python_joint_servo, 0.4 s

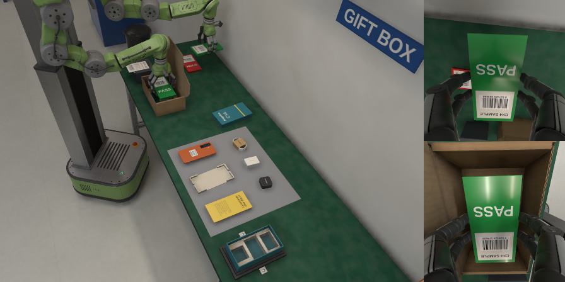R joints -33 -19 62 63 130 135 -54, 410 18 85, 0 0 -100, -81 -59 0, 81, tips 18 -50 147, 18 48 147, -18 48 147, -18 -49 146. L joints 17 16 60 26 132 129 -113, 576 355 149, -3 1 -100, 65 -76 -3, 81, tips 18 51 147, 18 -47 147, -18 -47 147, -18 50 147. Torso joints 757. Base. Camera 851 -1277 1133, -8 68 -73, 98 18 5
right.servo_j([-0.578, -0.325, 1.082, 1.096, 2.266, 2.355, -0.935])
right.gripper.move(0.081)
right.move_thumb(0.018, -0.050, 0.147)
right.move_index(0.018, 0.048, 0.147)
right.move_middle(-0.018, 0.048, 0.147)
right.move_ring(-0.018, -0.049, 0.146)
left.servo_j([0.297, 0.273, 1.048, 0.457, 2.306, 2.258, -1.981])
left.gripper.move(0.081)
left.move_thumb(0.018, 0.051, 0.147)
left.move_index(0.018, -0.047, 0.147)
left.move_middle(-0.018, -0.047, 0.147)
left.move_ring(-0.018, 0.050, 0.147)
torso.move(0.757)
base.move(0.000, 0.000, 0.000)

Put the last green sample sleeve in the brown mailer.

right.servo_j([-0.579, -0.284, 0.937, 1.113, 2.371, 2.195, -0.829])
right.gripper.move(0.067)
right.move_thumb(0.018, -0.044, 0.147)
right.move_index(0.018, 0.032, 0.146)
right.move_middle(-0.018, 0.033, 0.146)
right.move_ring(-0.018, -0.030, 0.145)
left.servo_j([0.297, 0.271, 1.052, 0.458, 2.305, 2.261, -1.983])
left.gripper.move(0.067)
left.move_thumb(0.018, 0.045, 0.147)
left.move_index(0.018, -0.032, 0.146)
left.move_middle(-0.018, -0.032, 0.146)
left.move_ring(-0.018, 0.030, 0.146)
